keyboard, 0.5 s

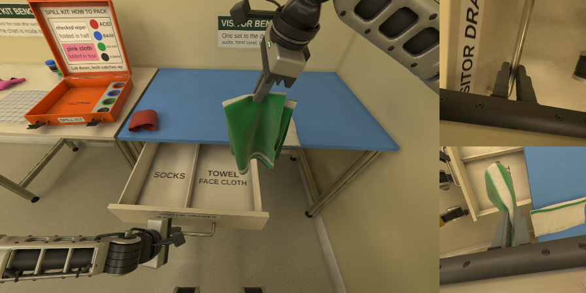R 85 208 341, -20 96 21, 5 -21 98, 7. L -137 590 165, 28 86 43, -4 46 -89, 12. Base. Head 0 48. Camera 1295, 0 74 67, 100 0 0

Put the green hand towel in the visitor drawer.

R> x3 L> a3 f1 s52 k4 x12
